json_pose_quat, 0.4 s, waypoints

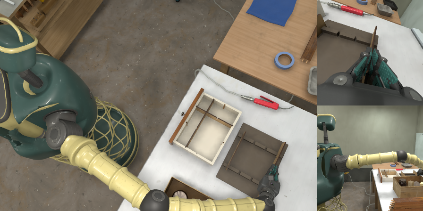R 942 -649 860, 61 55 -58, 67 -74 0, 5. Base. Camera 509 -656 2260, 1 35 -94, 95 -30 -11
{"arm": {"position": [0.942, -0.649, 0.860], "rotation": [0.165, -0.829, -0.317, -0.430], "gripper": 0.005}, "base": [0.000, 0.000, 0.000]}

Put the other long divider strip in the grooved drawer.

{"arm": {"position": [0.943, -0.646, 0.947], "rotation": [0.164, -0.830, -0.316, -0.430], "gripper": 0.000}}
